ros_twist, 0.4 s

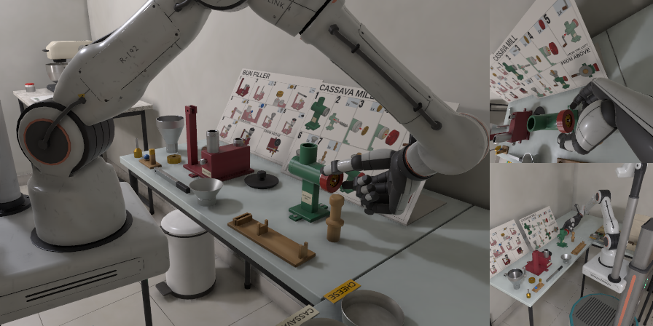R 575 -111 118, -36 86 -35, 81 11 -58, 44, tips 21 21 177, 22 112 178, 9 62 105, -14 57 94, -30 56 85. Base. Camera 14 -672 435, 47 81 -35, 87 -50 0

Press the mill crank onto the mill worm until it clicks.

twist: {linear: {x: 0.006, y: -0.029, z: 0.004}, angular: {x: 0.00, y: 0.00, z: 0.00}}
gripper: {position: 0.046}
thumb: {thumb_x: 0.000, thumb_y: 0.000, thumb_z: 0.000}
index: {index_x: 0.000, index_y: 0.000, index_z: 0.000}
middle: {middle_x: 0.000, middle_y: 0.000, middle_z: 0.000}
ring: {ring_x: 0.000, ring_y: 0.000, ring_z: 0.000}
little: {little_x: 0.000, little_y: 0.000, little_z: 0.000}
cmd_vel: {linear: {x: 0.000, y: 0.000}, angular: {z: 0.000}}
